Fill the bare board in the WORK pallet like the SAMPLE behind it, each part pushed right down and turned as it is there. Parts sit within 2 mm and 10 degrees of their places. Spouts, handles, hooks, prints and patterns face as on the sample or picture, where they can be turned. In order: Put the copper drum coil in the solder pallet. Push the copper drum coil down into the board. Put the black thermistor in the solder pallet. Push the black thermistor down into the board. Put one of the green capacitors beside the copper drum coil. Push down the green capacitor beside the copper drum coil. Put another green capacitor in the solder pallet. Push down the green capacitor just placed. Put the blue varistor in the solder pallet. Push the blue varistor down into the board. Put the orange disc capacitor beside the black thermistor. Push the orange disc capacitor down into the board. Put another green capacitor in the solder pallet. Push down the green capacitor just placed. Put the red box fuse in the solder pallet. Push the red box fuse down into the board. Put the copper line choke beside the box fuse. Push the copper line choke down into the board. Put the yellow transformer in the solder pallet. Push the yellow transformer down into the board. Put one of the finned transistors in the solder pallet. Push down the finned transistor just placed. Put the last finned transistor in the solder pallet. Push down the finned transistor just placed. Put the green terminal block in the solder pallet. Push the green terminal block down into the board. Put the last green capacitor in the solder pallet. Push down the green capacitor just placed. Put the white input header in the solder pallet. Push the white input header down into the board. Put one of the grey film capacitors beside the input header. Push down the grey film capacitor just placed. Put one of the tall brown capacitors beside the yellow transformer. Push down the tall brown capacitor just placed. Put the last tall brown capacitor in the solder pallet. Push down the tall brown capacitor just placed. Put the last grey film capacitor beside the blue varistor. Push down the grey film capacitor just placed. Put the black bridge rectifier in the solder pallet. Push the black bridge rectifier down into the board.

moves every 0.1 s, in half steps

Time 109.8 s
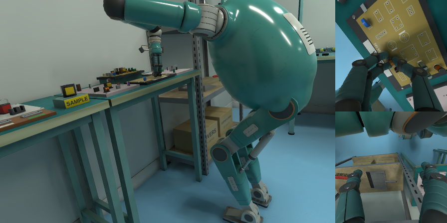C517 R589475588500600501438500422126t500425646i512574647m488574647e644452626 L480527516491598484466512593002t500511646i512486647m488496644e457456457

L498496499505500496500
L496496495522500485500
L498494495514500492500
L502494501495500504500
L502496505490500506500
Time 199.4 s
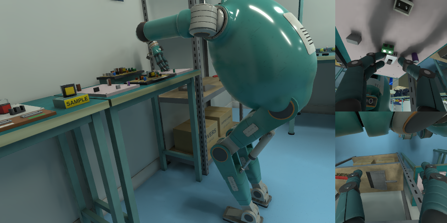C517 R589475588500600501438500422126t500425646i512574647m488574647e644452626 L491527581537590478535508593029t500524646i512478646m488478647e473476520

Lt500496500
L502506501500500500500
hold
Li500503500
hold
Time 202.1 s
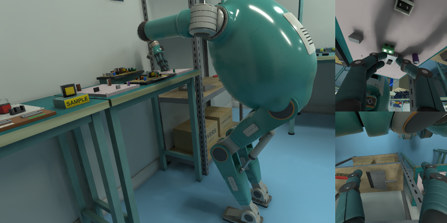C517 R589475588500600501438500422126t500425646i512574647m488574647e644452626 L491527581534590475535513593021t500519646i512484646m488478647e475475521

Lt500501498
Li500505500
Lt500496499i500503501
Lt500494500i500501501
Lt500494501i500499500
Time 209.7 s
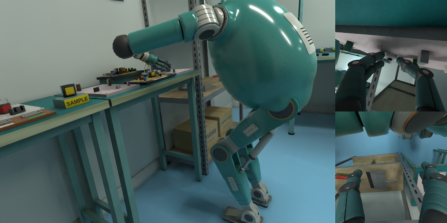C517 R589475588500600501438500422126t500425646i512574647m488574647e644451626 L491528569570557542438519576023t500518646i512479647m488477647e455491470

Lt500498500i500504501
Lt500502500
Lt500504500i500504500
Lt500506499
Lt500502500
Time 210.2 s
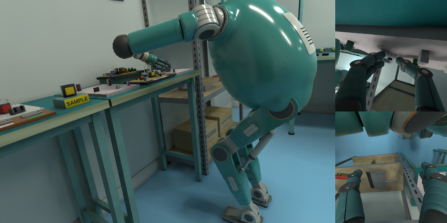C517 R589475588500600501438500422126t500425646i512574647m488574647e644451626 L491527569570557542438520576024t500519646i512479648m488477647e455491470

hold
Lt500498500
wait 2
L499506502493500496500t500499500
L499506502488500493500
L499504502491500495500
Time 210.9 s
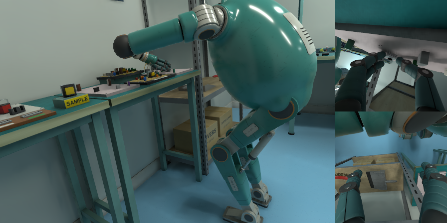C517 R589475588500600501438500422126t500425646i512574647m488574647e644451626 L491528569572557540439525575022t500519645i512481648m488477647e455491472

Li500503500
L502504501498500499500t500501501
Li500503501
Lt500502501i500504500
L501504498i500504500
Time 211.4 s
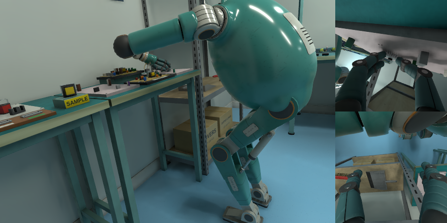C517 R589475588500600501438500422126t500425646i512574647m488574647e644451626 L491528569572557539439526575022t500518646i512482650m488477647e455491472

Li500509497
Lt500502501i500509497
hold
Lt500501500
hold
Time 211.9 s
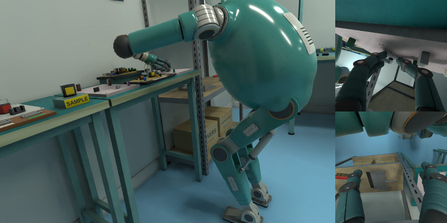C517 R589475588500600501438500422126t500425646i512574647m488574647e644451626 L491527569572557539439526575022t500520646i512484649m488477647e455491472

Lt500500499
Lt500499500
Lt500498500
Lt500497500
Lt500496500
hold
L500506500t500496499
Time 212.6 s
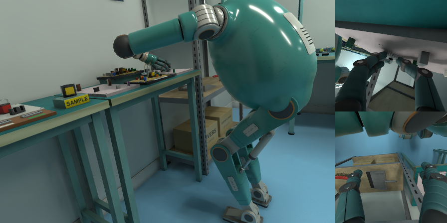C517 R589475588500600501438500422126t500425646i512574647m488574647e644451626 L491527569572557539439526575021t500519646i512484649m488477647e455491472

hold
Lt500496498
L500504500t500497498
L500502500
L500498500
L500496500t500497499
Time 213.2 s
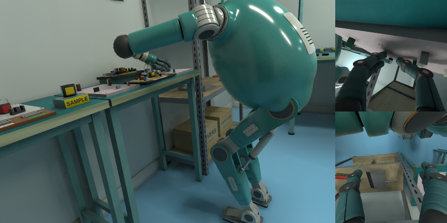C517 R589475588500600501438500422126t500425646i512574647m488574647e644451626 L491527569572557539439527575021t500519645i512484649m488477647e455491472

L500492500
L500488500t500497500e497486501
L500484500
L500480500
L500478500
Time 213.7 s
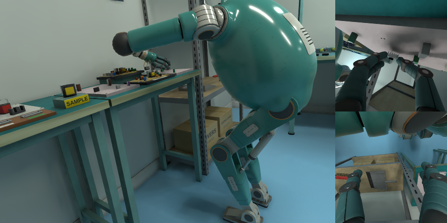C517 R589475588500600501438500422126t500425646i512574647m488574647e644452626 L491524569572557539439527575022t500520646i512485649m488477647e454488472

L500482500
L500486500
L500490500
L501494498
hold
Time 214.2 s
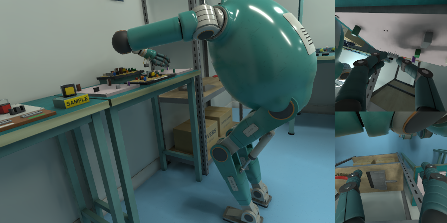C517 R589475588500600501438500422126t500425646i512574647m488574647e644452626 L491520569572557539439527575022t500520646i512485649m488477647e454486472

L500500500
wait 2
L500498500
L500496500
L500494500
L502494501502502505500
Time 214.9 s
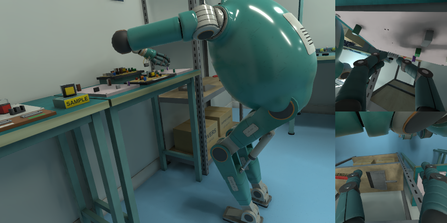C517 R589475588500600501438500422126t500425646i512574647m488574647e644452626 L491520569572557539439527575022t500520646i512485649m488477647e454486472

L504494500505506516500
L506496501509510530500
L511496501513516546500
L513496501516520557500
L515496502515524563500
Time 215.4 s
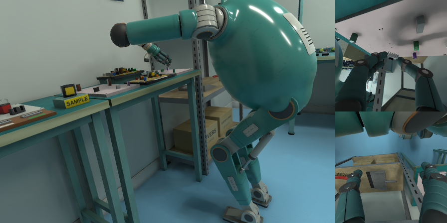C517 R589475588500600501438500422126t500425646i512574647m488574647e644452626 L493519569555575537444500583022t500520646i512485649m488477647e454478473

L514496503512528564500
L516498504508530564500
L517498503503532564500
L517498503501534564500
L515498502497534563500
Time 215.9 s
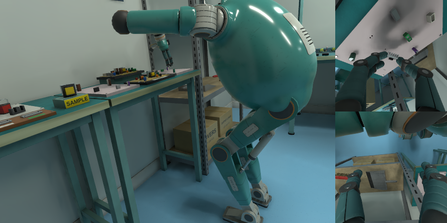C517 R589475588500600501438500422126t500425646i512574647m488574647e644451626 L496518570514593533481470593022t500520646i512485649m488477647e456465483

L514500503494534561500e528448566
L516500504491534561500e534448571
L517500503487532557500e537460573
L515500502485530551500
L511500501488522539500
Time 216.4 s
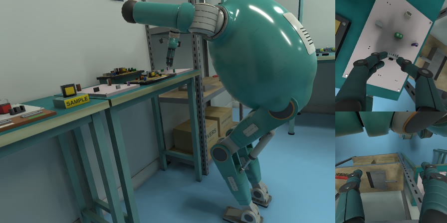C517 R589475588500600501438500422126t500425646i512574647m488574647e644451626 L499518571472592526525481595022t500520646i512485649m488477647e465454501

L506502501491512525500
L502500501496506511500
hold
hold
hold
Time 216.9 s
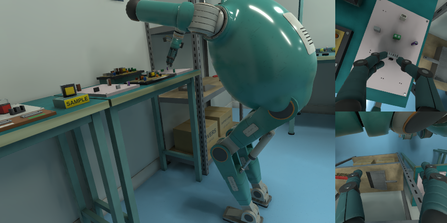C517 R589475588500600501438500422126t500425646i512574647m488574647e644451626 L500518571463589525533488594022t500520646i512485649m488477647e468452506

hold
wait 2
L501502498501500503500
L501504498502500508500
L503508499501500510500
L503510499502500508500
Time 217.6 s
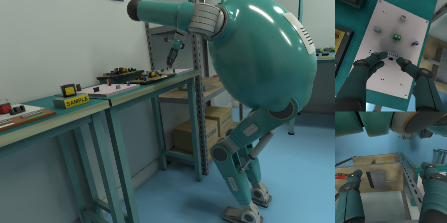C517 R589475588500600501438500422126t500425646i512574647m488574647e644451626 L500519571458587526534489594022t500520646i512485649m488477647e469452508

L501510498
L500510500
L500508500
hold
L500502500
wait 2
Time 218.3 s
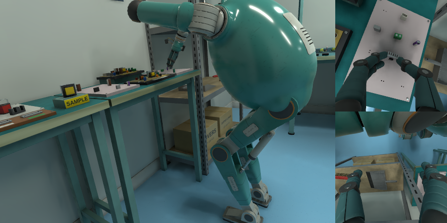C517 R589475588500600501438500422126t500425646i512574647m488574647e644451626 L500521571457586526534488593022t500520646i512485649m488477647e469453508

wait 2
L500504500
L500508500
L501508498
hold
L500500500
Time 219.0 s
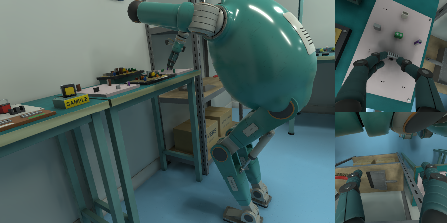C517 R589475588500600501438500422126t500425646i512574647m488574647e644451626 L500523570457586526534488593022t500520646i512485649m488477647e469454509

hold
hold
L500500500499502502500
L499500502
hold
hold
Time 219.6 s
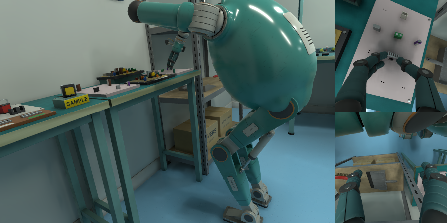C517 R589475588500600501438500422126t500425646i512574647m488574647e644451626 L500523571457586526535489593022t500520646i512485649m488477647e469454509

hold
L500500500501500498500
L500500500499498497500
hold
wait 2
L500502500
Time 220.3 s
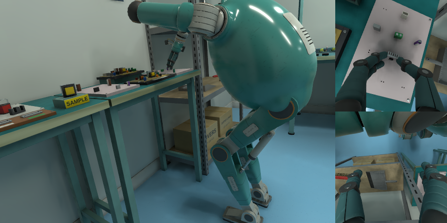C517 R589475588500600501438500422126t500425646i512574647m488574647e644451626 L500523571458587526534489593022t500520646i512485649m488477647e469454509

L500506500
L501510498
L501510498
hold
hold
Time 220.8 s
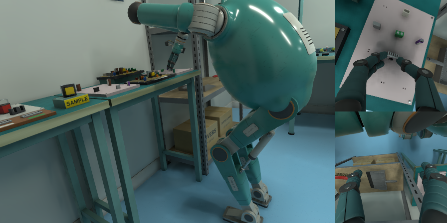C517 R589475588500600501438500422126t500425646i512574647m488574647e644451626 L500524570458587526534489593022t500520646i512485649m488477647e469455509

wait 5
Lt500508499i500494500
Lt500507499
Lt500507499
Lt500504500
Lt500500501i500499499
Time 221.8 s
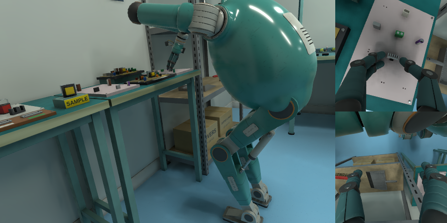C517 R589475588500600501438500422126t500425646i512574647m488574647e644451626 L500524570458587526534489593032t500528646i512479648m488477647e469455509

hold
Lt500498500i500500498
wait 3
L503496499
L504490497
L506484497
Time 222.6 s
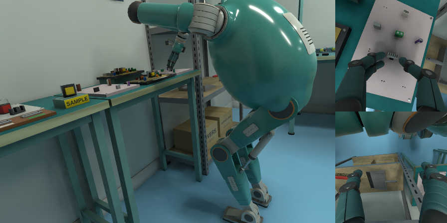C517 R589475588500600501438500422126t500425646i512574647m488574647e644451626 L500523570458587526534489593031t500526645i512479647m488477647e469455509

L509482496
L509478496
L506476497
L501476498
L498480499497500496500
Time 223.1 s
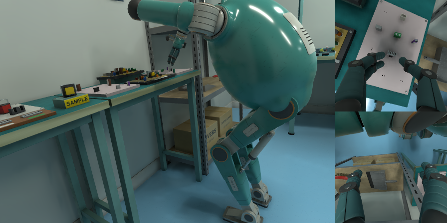C517 R589475588500600501438500422126t500425646i512574647m488574647e644451626 L502518569458587526534489593031t500526645i512479647m488477647e470452508

L495486504493500487500e494492485
L490492506488500477500
L484496507478500465500
L481498510474500456500
L483500511476500457500
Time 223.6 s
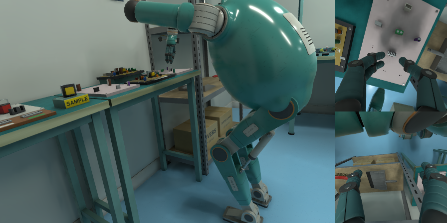C517 R589475588500600501438500422126t500425646i512574647m488574647e644452626 L499516571485598510531495595031t500526645i512479647m488477647e466454504

L485500510479500463500
L492500507486500476500
L496500503494500490500
L500500500499500497500
hold
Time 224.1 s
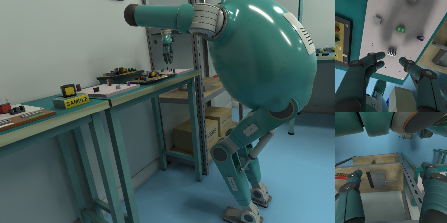C517 R589475588500600501438500422126t500425646i512574647m488574647e644452626 L498516572500600501531499595031t500526645i512479647m488477647e465458504

hold
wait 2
L500496500t500495500i500505500m500506500
L498492499500496500500
L497490501500480500500t500495500i500505500m500506500
L497492501500462500500t500495500
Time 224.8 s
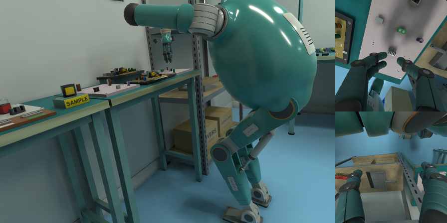C517 R589475588500600501438500422126t500425646i512574647m488574647e644452626 L497514572500600501521499598020t500521645i512484647m488483647e465457504

L496496500500438500500t500495500m500502500
L492500498500418500500t500498499i500502499m500503499e504482497
L491506500500414500500t500494498i500505498m500506498
L494510499500426500500t500499500i500500501m500501500
L496518500498450499500i500499501m500499501
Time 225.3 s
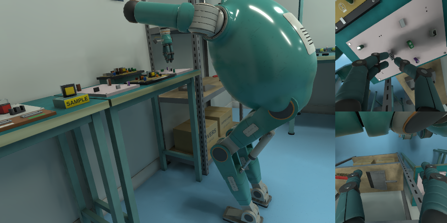C517 R589475588500600501438500422126t500425646i512574647m488574647e644452626 L496515572499600501455498589012t500516645i512486646m488487646e465454503

L498522499500472500500m500497501
L500520500i500499500
L500514500500498500500
hold
L500502500
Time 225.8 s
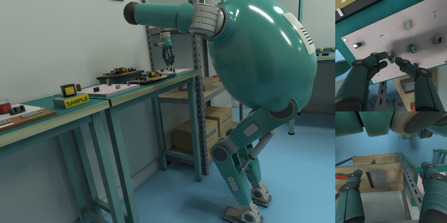C517 R589475588500600501438500422126t500425646i512574647m488574647e644452626 L496519572499600501448499586015t500516645i512485647m488485647e465456503

hold
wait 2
L500506500
L500512500
L501516498
L501516498
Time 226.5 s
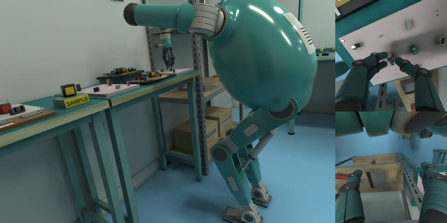C517 R589475588500600501438500422126t500425646i512574647m488574647e644452626 L496522571499600501448499586015t500516645i512485647m488485647e465457503

L502514501
L502510501
hold
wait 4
Lt500494500m500508498
hold
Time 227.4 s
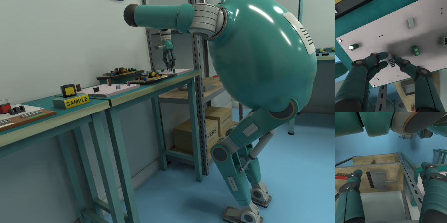C517 R589475588500600501438500422126t500425646i512574647m488574647e644452626 L496523571499600501448499586013t500516645i512485647m488486647e465458503

Lm500508498
Lm500507498
Lt500497500m500507498
Lt500496500m500508498
Lt500494499
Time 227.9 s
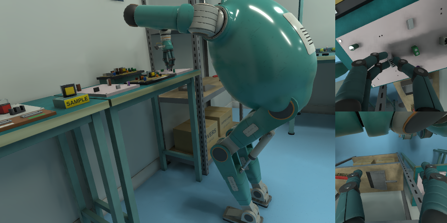C517 R589475588500600501438500422126t500425646i512574647m488574647e644452626 L496523571499600501448499586007t500512646i512485647m488492646e465458503

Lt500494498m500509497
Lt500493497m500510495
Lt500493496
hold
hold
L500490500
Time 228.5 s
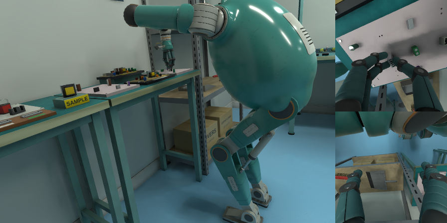C517 R589475588500600501438500422126t500425646i512574647m488574647e644452626 L496523571499600501448499586006t500511645i512485647m488492646e465458503

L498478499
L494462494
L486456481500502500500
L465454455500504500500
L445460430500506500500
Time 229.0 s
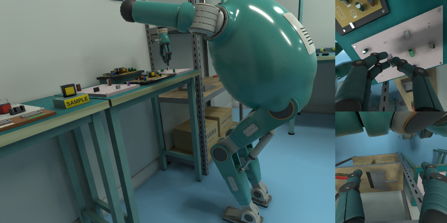C517 R589475588500600500438500422126t500425646i512574647m488574647e644452626 L491513565499600502450498587005t500511645i512485647m488492646e463454497

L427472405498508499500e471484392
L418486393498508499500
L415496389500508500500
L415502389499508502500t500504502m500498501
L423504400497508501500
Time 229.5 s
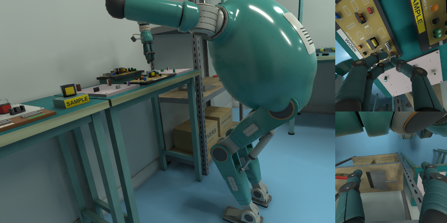C517 R589475588500600500438500422126t500425646i512574647m488574647e644452626 L471510539499600502456498590000t500507644i512485647m488498643e457454464

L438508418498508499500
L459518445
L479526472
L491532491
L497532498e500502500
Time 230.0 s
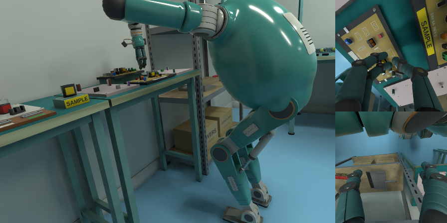C517 R589475588500600501438500422126t500425646i512574647m488574647e644452626 L461516526500600501459499591003t500511645i512485647m488496644e458457450

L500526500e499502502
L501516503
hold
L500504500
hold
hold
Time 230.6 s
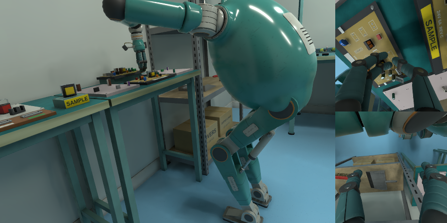C517 R589475588500600501438500422126t500425646i512574647m488574647e644451626 L461520526500600501459499591003t500511645i512485647m488496644e458457451

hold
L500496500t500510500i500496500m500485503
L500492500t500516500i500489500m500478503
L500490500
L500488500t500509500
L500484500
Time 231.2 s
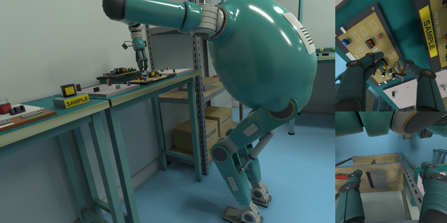C517 R589475588500600501438500422126t500425646i512574647m488574647e644451626 L461518526500600501459499591031t500525646i512476647m488477647e458457451

L500482500500502500500
L500482500
L501486503499506502500
L507492508495518504500
L514496517493532505500
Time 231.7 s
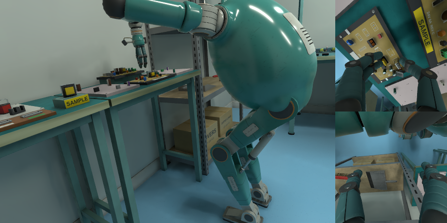C517 R589475588500600501438500422126t500425646i512574647m488574647e644451626 L461514526498600500465500594036t500527646i512474647m488474647e458456452

L521498523490546506500
L524500527488556509500
L525502530486562508500e497492558
L526500531483564506500
L526500531481564505500
